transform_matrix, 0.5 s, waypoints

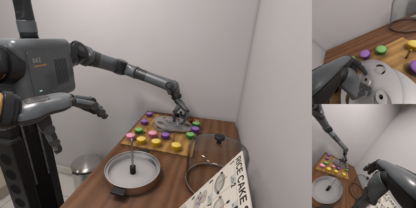R 435 -290 332, 25 44 -86, 44 75 50, 96, tips 17 -13 122, 29 106 123, 6 107 125, -18 107 121. L 604 409 47, -22 -29 -93, -97 9 21, 20, tips 17 -21 124, 26 -72 125, 6 -44 75, -13 -40 67. Base. Camera 705 -627 544, -22 91 -35, 97 24 1
right matrix: -0.864 0.436 0.252 0.435 0.503 0.745 0.437 -0.290 0.003 0.505 -0.863 0.332; gripper: 0.096; thumb: 0.017 -0.013 0.122; index: 0.029 0.106 0.123; middle: 0.006 0.107 0.125; ring: -0.018 0.107 0.121
left matrix: -0.027 -0.974 -0.225 0.604 -0.953 0.093 -0.288 0.409 0.302 0.206 -0.931 0.047; gripper: 0.020; thumb: 0.017 -0.021 0.124; index: 0.026 -0.072 0.125; middle: 0.006 -0.044 0.075; ring: -0.013 -0.040 0.067
base: 0.000 0.000 0.000

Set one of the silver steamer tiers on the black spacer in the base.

right matrix: -0.864 0.436 0.252 0.435 0.503 0.745 0.437 -0.291 0.003 0.505 -0.863 0.333
left matrix: -0.027 -0.974 -0.225 0.605 -0.953 0.093 -0.288 0.410 0.302 0.207 -0.931 0.046; gripper: 0.006; thumb: 0.017 -0.030 0.124; index: 0.025 -0.062 0.125; ring: -0.013 -0.040 0.066
